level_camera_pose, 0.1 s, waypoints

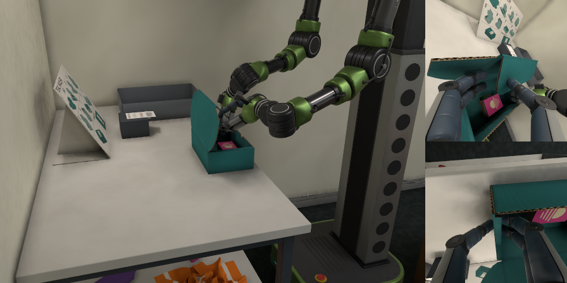R 26 519 1391, -31 93 -17, 31 -7 -95, 3, tips 0 -10 144, 12 10 146, -12 9 146. L 36 390 1168, -74 40 54, 26 -58 78, 32, tips 0 26 146, 12 -23 147, -12 -23 147. Base. Camera 1375, 0 38 93, 100 0 0
R507630598469593483531493405003t500500500i500500500m500500500 L509597542426540554526442578032t500500500i500500500m500500500 B500500500

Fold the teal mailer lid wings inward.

R506630598470594483531493405000t500528483i500477489m500478489 L509598542427540555526442577017t500495499 B500501500
